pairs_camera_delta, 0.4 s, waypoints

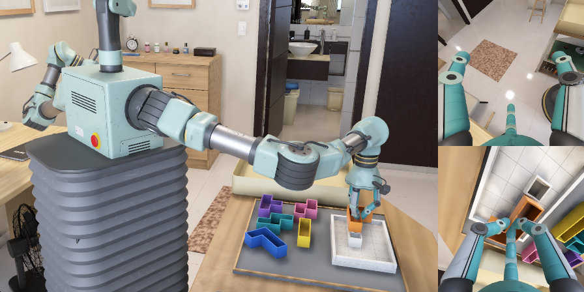R 391 189 1196, -1 94 34, -98 -8 20, 0, tips 0 -10 146, 6 3 146, -6 3 146. L -452 -265 1818, 77 46 44, 51 -5 -86, 142, tips 0 82 147, 71 -41 147, -71 -41 147. Base. Camera 655, 2 -94 -34

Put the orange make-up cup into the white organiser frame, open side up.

R: position x=+0 y=+12 z=+3 grip=+4 thumb thumb_x=+0 thumb_y=+15 thumb_z=-9 index index_x=-17 index_y=-10 index_z=-13 middle middle_x=+17 middle_y=-10 middle_z=-13 | L: position x=+0 y=+0 z=+0 | base forward=+0 left=+0 turn_left=+0.0
